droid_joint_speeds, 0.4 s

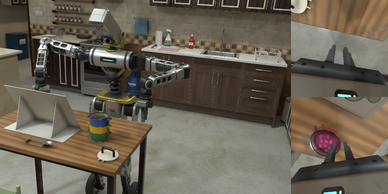R joints 13 101 -43 123 -97 60 -5, 277 -411 84, -1 0 -100, 56 -83 -1, 26. L joints 90 76 -96 110 -92 84 -56, 389 359 153, 0 0 -100, -100 2 0, 24. Torso joints 463. Base. Camera 1790 800 786, -90 -28 -32, -32 95 6

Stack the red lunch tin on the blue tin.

[-0.10, -0.20, -0.07, -0.11, -0.25, -0.08, 0.09, 0.76, 0.00, 0.00, 0.00, 0.00, 0.00, 0.00, 0.00, 0.78, 0.000, 0.000, 0.000, 0.000]
